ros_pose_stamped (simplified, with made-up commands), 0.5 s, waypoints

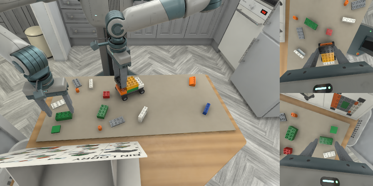R 671 -184 55, 0 0 -100, 16 -99 0, 76. L 547 67 111, -1 1 -100, -90 -43 0, 62. Base. Camera 1064 92 594, -67 9 -74, 8 100 5
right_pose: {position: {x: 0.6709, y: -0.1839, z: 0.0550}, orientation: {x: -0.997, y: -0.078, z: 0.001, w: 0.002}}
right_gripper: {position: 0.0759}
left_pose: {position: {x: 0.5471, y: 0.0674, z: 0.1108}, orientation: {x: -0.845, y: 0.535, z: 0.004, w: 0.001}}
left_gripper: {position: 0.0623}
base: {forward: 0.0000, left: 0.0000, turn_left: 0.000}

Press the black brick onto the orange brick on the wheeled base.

right_pose: {position: {x: 0.6709, y: -0.1837, z: 0.0553}, orientation: {x: -0.997, y: -0.078, z: 0.001, w: 0.001}}
left_pose: {position: {x: 0.5465, y: 0.0667, z: 0.0888}, orientation: {x: -0.845, y: 0.535, z: 0.000, w: 0.002}}
left_gripper: {position: 0.0524}
